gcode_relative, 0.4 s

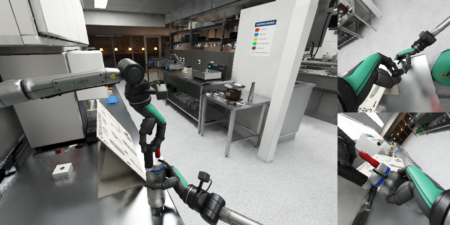R 493 219 114, -25 97 -3, 97 25 1, 49, tips 16 11 124, 21 75 125, 4 75 125, -12 77 121, -27 89 109. L 465 205 260, -31 19 -93, -82 44 37, 20, tips 21 -30 124, 24 -65 125, 5 -64 125, -10 -42 56, -22 -42 51. Base. Camera 108 28 533, 88 28 -39, 29 -96 -1

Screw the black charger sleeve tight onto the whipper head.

T1 G91 G1 X0.0 Y0.0 Z0.0 A0.0 B0.0 C0.0 S33.5
T2 G91 G1 X0.0 Y0.0 Z0.0 A0.0 B0.0 C0.0 S19.8
T2 M100 (thumb) 12.0 15.9 5.0
T2 M100 (index) 1.4 -10.5 2.8
T2 M100 (middle) -1.1 -5.1 2.4
T2 M100 (ring) 0.3 1.0 0.1
